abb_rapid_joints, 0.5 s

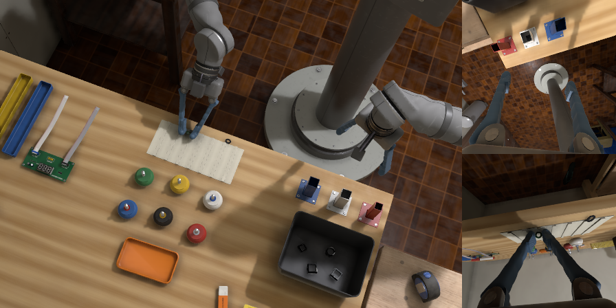R joints 47 54 -64 109 50 -64 65, 631 -247 22, 69 15 -71, -22 98 0, 15. L joints 83 41 -78 113 131 -123 100, 472 158 150, 0 0 -100, -24 -97 0, 124. Camera 1110 132 1492, -31 -16 -94, -55 83 4
T_ROB_R: MoveAbsJ [47.2,53.8,-63.9,108.9,50.1,-63.9,65.1], vmax, fine, tool0;
T_ROB_R: g_MoveTo 14.7;
T_ROB_L: MoveAbsJ [83.0,40.9,-77.6,112.6,130.8,-123.1,100.1], vmax, fine, tool0;
T_ROB_L: g_MoveTo 124.0;

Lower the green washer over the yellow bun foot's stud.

T_ROB_R: MoveAbsJ [54.7,54.9,-68.3,111.3,55.3,-69.6,44.6], vmax, fine, tool0;
T_ROB_R: g_MoveTo 11.0;
